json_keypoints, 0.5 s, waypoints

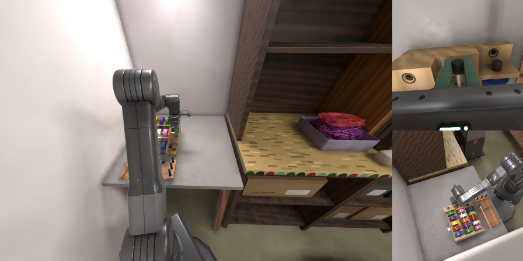R 534 -327 90, 0 0 -100, -81 58 0, 20. Base. Camera -96 -50 619, 66 -45 -60, -56 -83 0
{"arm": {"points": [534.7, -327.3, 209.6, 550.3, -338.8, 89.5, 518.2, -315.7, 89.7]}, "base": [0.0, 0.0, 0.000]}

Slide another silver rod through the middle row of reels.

{"arm": {"points": [550.1, -305.9, 209.7, 571.4, -319.9, 89.6, 529.5, -289.8, 89.7]}, "base": [0.5, 0.1, 0.000]}
